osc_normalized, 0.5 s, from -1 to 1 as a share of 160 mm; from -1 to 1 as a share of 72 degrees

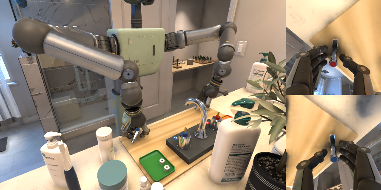R 393 -213 36, -23 19 -95, -79 -61 7, 30, tips 0 -25 144, 23 23 146, 0 23 146, -23 24 147. L 391 231 37, -25 -17 -95, 76 -64 -9, 31, tips 0 25 145, 23 -23 146, 0 -23 147, -23 -24 147. Base. Camera 863 -468 467, -77 48 -41, 53 85 -1

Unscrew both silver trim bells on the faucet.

[0.001, 0.000, 0.328, 0.001, 0.001, -0.001, 0.34, 0.000, -0.039, 0.000, 0.000, 0.044, 0.000, 0.000, 0.046, 0.000, 0.000, 0.042, 0.000, 0.004, 0.001, 0.239, 0.000, 0.000, 0.000, 0.35, 0.000, 0.036, 0.001, 0.000, -0.040, 0.001, 0.000, -0.037, 0.000, 0.000, -0.041, -0.002, 0.000, 0.000, 0.000]
